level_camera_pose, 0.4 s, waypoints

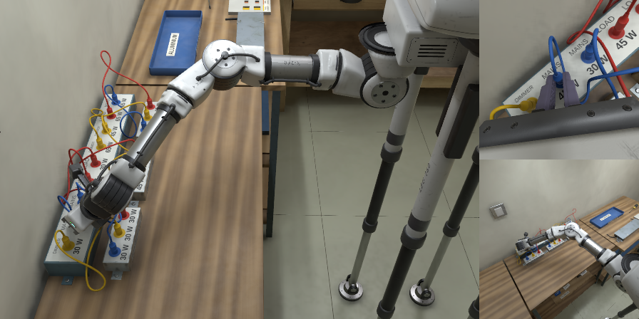R -386 908 766, -57 74 35, 53 0 85, 14. Base. Camera 1804, -1 69 73, 100 1 0
R404727441443574535553500585014 B500500500

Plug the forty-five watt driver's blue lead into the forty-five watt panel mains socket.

R404733442444575535552499585000
